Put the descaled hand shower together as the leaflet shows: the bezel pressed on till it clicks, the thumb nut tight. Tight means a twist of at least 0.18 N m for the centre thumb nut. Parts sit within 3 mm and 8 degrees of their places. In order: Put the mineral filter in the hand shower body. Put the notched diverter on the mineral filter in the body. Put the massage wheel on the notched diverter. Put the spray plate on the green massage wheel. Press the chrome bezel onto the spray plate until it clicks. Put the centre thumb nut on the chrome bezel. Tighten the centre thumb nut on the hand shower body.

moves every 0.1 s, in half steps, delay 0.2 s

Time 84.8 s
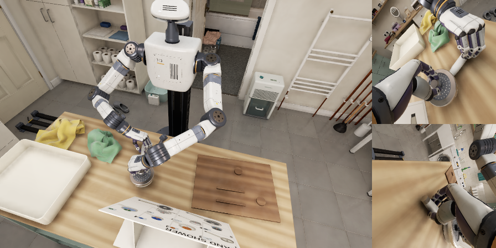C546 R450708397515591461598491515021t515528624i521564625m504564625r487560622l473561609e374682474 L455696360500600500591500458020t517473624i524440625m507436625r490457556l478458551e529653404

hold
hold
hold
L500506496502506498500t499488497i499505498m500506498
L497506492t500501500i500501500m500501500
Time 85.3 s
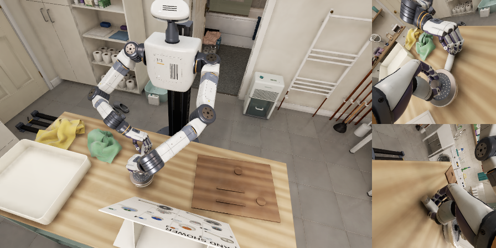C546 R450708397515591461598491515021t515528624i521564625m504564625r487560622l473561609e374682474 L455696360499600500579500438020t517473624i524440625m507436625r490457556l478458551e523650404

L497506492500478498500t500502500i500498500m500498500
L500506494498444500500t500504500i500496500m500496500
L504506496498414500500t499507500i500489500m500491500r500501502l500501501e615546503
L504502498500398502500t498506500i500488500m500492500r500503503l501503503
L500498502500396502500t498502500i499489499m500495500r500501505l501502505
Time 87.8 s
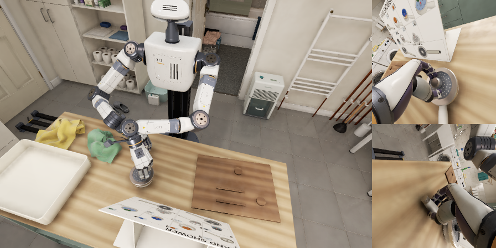C546 R450708397515591461598490515021t515528624i521564625m504564625r487560622l473561609e374682474 L455697359500600500446500584033t515477624i524430625m507429625r490460566l478461559e519664410

Lt500496500i500504500m500504500
Lt500501500i500504500m500504500
Li500499500m500504500
L500500500500504500500i500499500m500504500
L500500500500530500500m500504500
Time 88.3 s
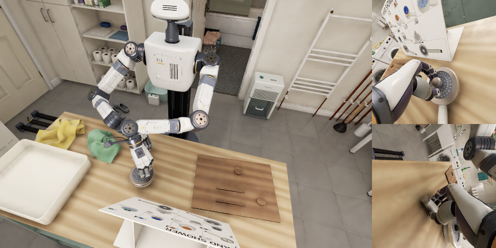C546 R450708397515591461598490515021t515528624i521564625m504564625r487560622l473561609e374682474 L455697359500600500445500583027t515476625i524433625m507435625r490460566l478461559e518664410

L500500500500560500500m500504500e561500487
L502500500500586500500t500494499i500503499m500502499l501500500
L500500500500600500500t501484496i499507498m499505497r500500497l501500498
L500500502502608500500t502476493i498512497m499508496
Rt499516495m501494498r500499500 L498500502502610502500t502478492i498513496m499508496r500500497l501500497e588488497
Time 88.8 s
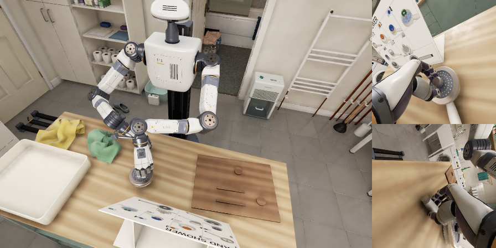C546 R450708397515591461598490515021t516528624i521564625m504564625r487559621l473561609e374682474 L456697359501600500497500600020t515471624i524433625m506440624r490460565l479461559e534664407

L498500502500610502500t502480493i498517495m500507497r500500497
L500500502500608502500t502482494i498519495m500506498r500500497l500500498
L498500504502602502500r500500497l500500498e532478497
L498500504502598502500i498520494r500500497l500500498
L498500506502596502500l500499498
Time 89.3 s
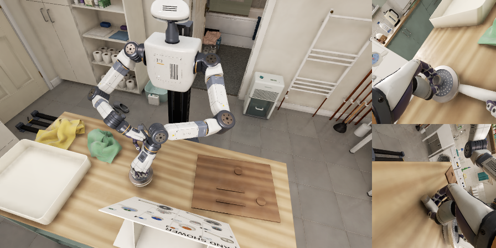C546 R450708398515591461598490515021t516528624i521564625m504564625r487559622l473561609e374682475 L456697359501600499580500560015t514467623i523431626m506443623r490460561l479460555e550660407

L496502506502596500500t504481493i498521494m500507497r500499497l500499498
L495502508502598500500
L495502508502604500500
L497500508504600500500t508478492i497516495m500506498r499499499l500499499e403462488
L497500508504586500500e401454492
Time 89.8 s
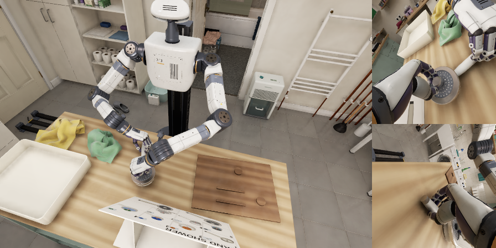C546 R450708398515591461598490516021t515528624i521564625m505565625r487560622l473561609e374682475 L456697358500600499598500479015t511469623i525435625m506444623r490459557l479460552e539656404

L498500506502562500500
L500500506502532498500t508476492m500504498r500498499
L500500506502510498500
hold
hold
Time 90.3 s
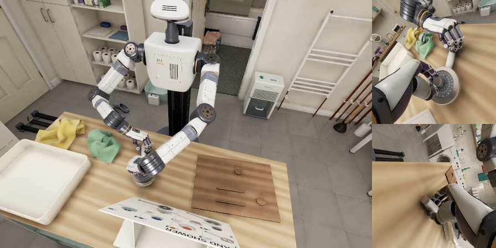C546 R450708398515591461598490516021t515528624i521564625m505565625r487560622l473561609e374682474 L455697359499600499578500438015t512470624i524435625m505445623r490457556l478458551e523649403

L500502506502504498500t505486496i499509497m500502499
Lt500499500i500501500m500501500
L500502504502478498500t500502500i500498500m500498500
L500502504502444498500t500503500i500496500m500496500
L504500504502414500500t502507500i500490500m500486501r500501502l500500502
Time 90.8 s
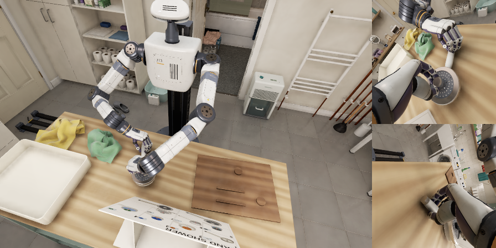C546 R450708398515591461598490516021t515528624i521564625m505565625r487560622l473561609e374682474 L455697359500600499581500441018t511473624i524434625m505445623r490457556l478458551e525649403

L502500504502398500500t504509500i500493500m500481501r500503503e611528507
L500500504502396502500t505508500m501487501r500502506l501502505
L498500504502402502500t503503500r500500504l500501503
L498502502502404502500t501499500r500500503e543512511
L498500500500406502500m500500501r500500502l500500502
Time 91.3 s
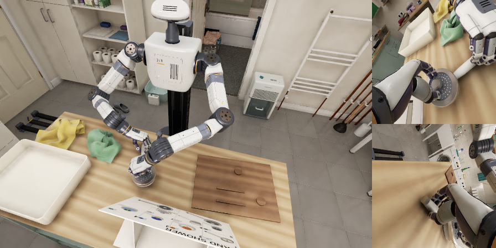C546 R450708397515591461598490515021t514528624i521564625m504565625r487560622l473561609e374682474 L456697359501600500598499519042t515483624i524426625m506426625r490459561l478460556e548655405

L500500500500404500500r500500502
Rt502517496r501497499 L500502500500400500500r500500502
L498502500500396500500r500500502l500500501
L498500500500394500500r500500502l500500501
L500498498500392498500
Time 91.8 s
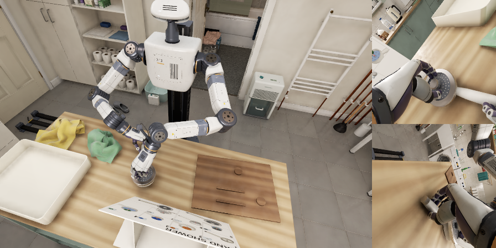C546 R450708397515591461598490515021t515528624i521563625m504565625r488560622l473561609e374682474 L456697360500600500549500587040t515481624i524426625m506426626r490459564l478460558e547658406

L500500498500390498500e404504500
L498502500500396498500r500501501l501501501
L498500502502412498500
L500500502502438498500
L502500502502466498500
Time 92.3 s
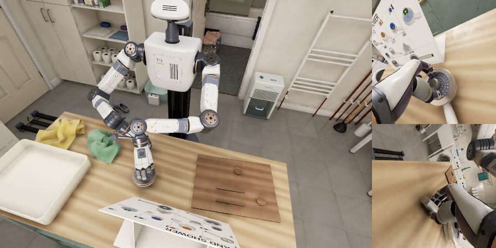C546 R450708397515591461598490515021t515528624i521564625m504565625r488560622l473561609e374682474 L455697359499600500462500593040t515481624i524426625m506426626r490460566l479461559e526660407

hold
hold
hold
L508502501500496498500t500497500i500504500m500504500
Rt503517495 L514502503500490500500t500495500i500505500m500505500
L512502503500492500500i500505500m500506500
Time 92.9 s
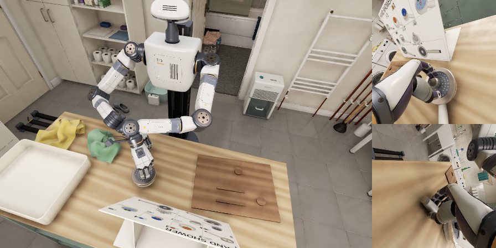C546 R450708397515591461598490515021t515528624i521564625m504565625r488560622l473561609e374682474 L456697360500600500449500586040t515481624i524426625m506426626r490460566l479461559e521660407

L506502502500496500500t500496500i500505500m500506500
Lt500497500i500505500m500506500
Lt500497500i500505500m500506500
Lt500496500i499500500m500506500
L500500500500506500500t500501500m500506500
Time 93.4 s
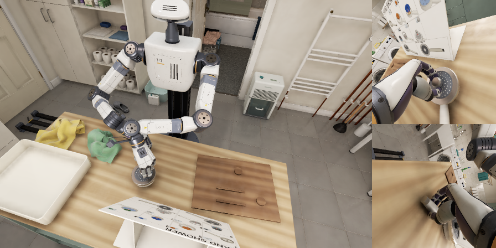C546 R450708397515591461598490515021t515528624i521564625m504565625r488560622l473561609e374682474 L458697360500600500445500583025t515475624i524434626m506436626r490460566l479461559e522661407

L498500500500530500500t500496499i499504499m500502499e530496494
L498502500500560500500t501487497i499510498m500506497r500500497l500500498
L500500500500586500500t501481494i499511497m500508495
L502500502500600500500t501481494i499511497r500500497l501500497e596492492
L500500502500608500500t501480494i498513496m499508496r500500497
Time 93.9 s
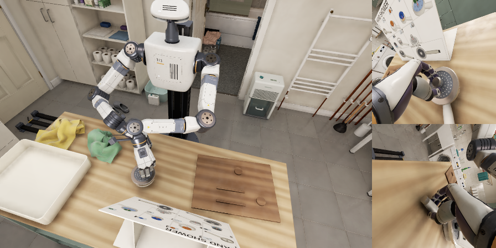C546 R450708397515591461598490515021t515528624i521564625m504565625r488560622l473561609e374682474 L458697360500600500470500595021t516473624i524434626m506440625r490460565l479461558e532660406

L500500502502610500500t501479493i498516495m499509496r500500497l501499497
L498500504502608502500t501478493i498517495m499510496r500500497
L498500504502604502500t501479493r500500497l500500498
L498500504500600502500m500511495r500500497l500500498e534474497
L500500504500596502500
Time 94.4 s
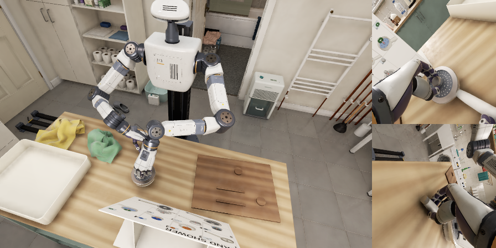C546 R450708398515591461598490516021t516528624i521564625m505565625r488560622l473561609e374682474 L458697359501600500559500581019t515470623i525433626m505440625r490460560l479460554e551658406

L500500504502592502500
L498500506502592502500t505479493r500499499l500499499
L496500506502594500500
L496500506502600500500
L496500506502602500500t506478492m500510495r499499499l500499499
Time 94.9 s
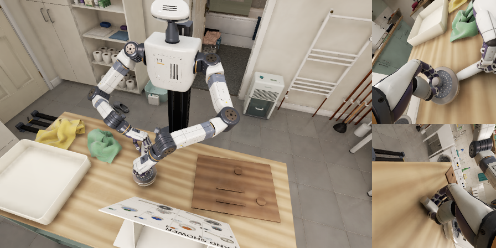C546 R450708398515591461598490516021t515527624i521563625m505565625r488561622l473561609e374682474 L458697359500600499599500510019t513471624i525434626m506440625r490460558l479460552e548654404

L496500506502590500500
L498500506502570500500e413464493
L500498504502542500500t506476492i497515495m499509496r500498499
hold
L500500504
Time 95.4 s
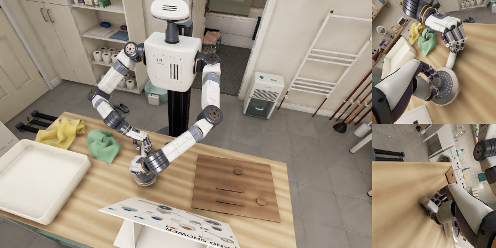C546 R450708398515591461598490516021t515527624i521563625m505565625r488561622l473561609e374682474 L457697360499600499580500440019t514472624i525436626m506441624r490459557l478458551e528648403

Rt504518495i499493498 L500500504502500498500
Lt506477492i497514495m500507497
L500500504502502498500t503488497i498507498m500503499
L500500504502508500500t500501500i501500500m500499500
L500500502502490500500t500502500i501498500m500498500
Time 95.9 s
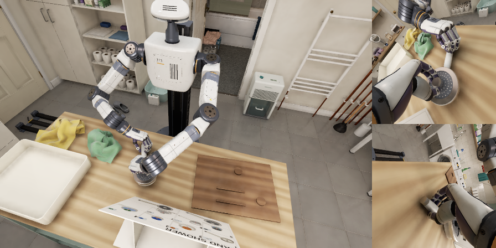C546 R450708398515591461598490516022t515527624i521563625m505565625r488561622l473561609e374682474 L458697360500600500578500438019t514472624i524435626m505442624r490457556l478458551e526648403

L500500502500456498500t500504500i501496500m500496500
L502500502500424498500t501508500i500490500m500486500r500501502l500501502
L502500502500404500500t502508500i499493500m501486500r500503504l500501503e611522507
L502500502502398502500t501504500m501491501r500502506l501503504
L500498502502402502500t501499500r500501503l501501505
